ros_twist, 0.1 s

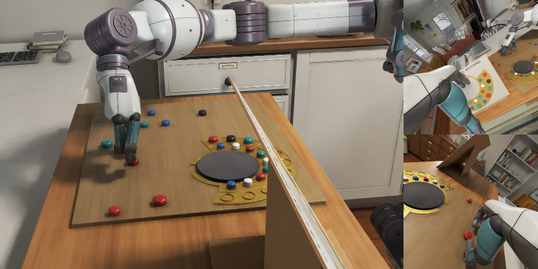R 896 130 32, 0 1 -100, 0 100 1, 22, tips 24 29 133, 25 88 135, 9 55 93. L 508 527 321, 0 0 -100, -100 0 0, 119, tips 21 14 152, 30 -130 154, 6 -130 154. Base. Camera 858 1009 479, -11 -90 -43, -99 13 -2

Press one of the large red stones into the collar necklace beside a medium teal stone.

right_twist: {linear: {x: -0.006, y: 0.008, z: -0.036}, angular: {x: 0.00, y: 0.00, z: 0.00}}
right_gripper: {position: 0.021}
right_thumb: {thumb_x: -0.001, thumb_y: 0.009, thumb_z: -0.003}
right_index: {index_x: 0.000, index_y: -0.010, index_z: 0.000}
right_middle: {middle_x: 0.000, middle_y: 0.000, middle_z: 0.000}
left_twist: {linear: {x: 0.000, y: 0.000, z: 0.000}, angular: {x: 0.00, y: 0.00, z: 0.00}}
left_gripper: {position: 0.119}
left_thumb: {thumb_x: 0.000, thumb_y: 0.000, thumb_z: 0.000}
left_index: {index_x: 0.000, index_y: 0.000, index_z: 0.000}
left_middle: {middle_x: 0.000, middle_y: 0.000, middle_z: 0.000}
cmd_vel: {linear: {x: 0.000, y: 0.000}, angular: {z: 0.00}}
